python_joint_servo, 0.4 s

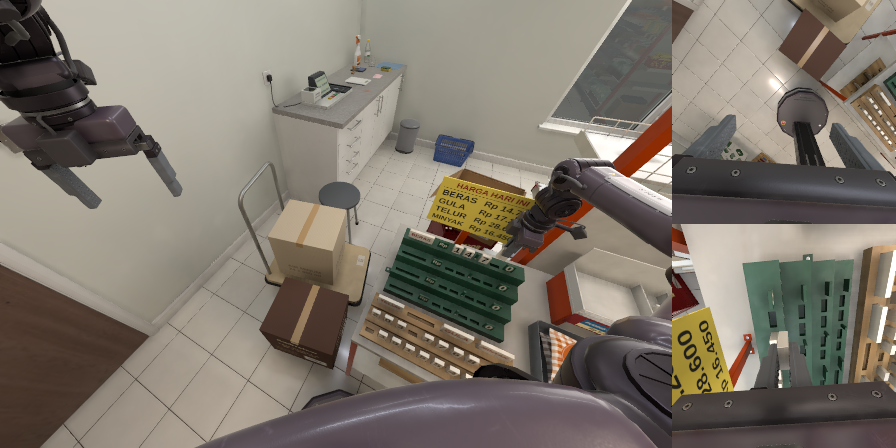R joints 68 80 -79 61 -78 3 21, 396 -634 254, 0 1 -100, -76 65 0, 11. L joints 156 28 -139 94 -81 54 135, 474 227 596, 0 0 -100, 0 -100 0, 110. Torso joints 899. Base. Head -14 48. Camera 132 -21 829, 65 -16 -74, -24 -97 0
right.servo_j([1.184, 1.398, -1.384, 1.063, -1.366, 0.045, 0.372])
right.gripper.move(0.011)
left.servo_j([2.723, 0.482, -2.434, 1.648, -1.406, 0.935, 2.364])
left.gripper.move(0.110)
torso.move(0.899)
base.move(0.000, 0.000, 0.000)
head.move(-0.239, 0.836)

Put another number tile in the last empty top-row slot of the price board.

right.servo_j([1.099, 1.267, -1.415, 0.822, -1.255, 0.097, 0.271])
right.gripper.move(0.000)
left.servo_j([2.726, 0.486, -2.434, 1.653, -1.407, 0.934, 2.365])
